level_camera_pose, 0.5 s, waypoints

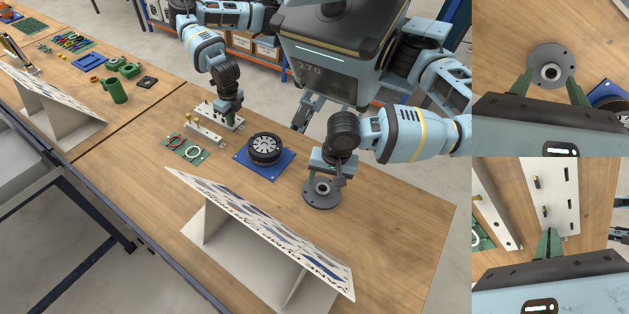R -66 669 715, 0 100 0, 63 0 78, 3. L 211 645 413, 0 100 -1, -94 0 35, 66. Base. Camera 1522, -5 77 63, 100 7 0
R484667429500600500563500578003 L553661353500600499406500535066 B500500500

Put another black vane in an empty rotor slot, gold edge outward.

R484661429500600500563500578000 L553661353500600499407500536066
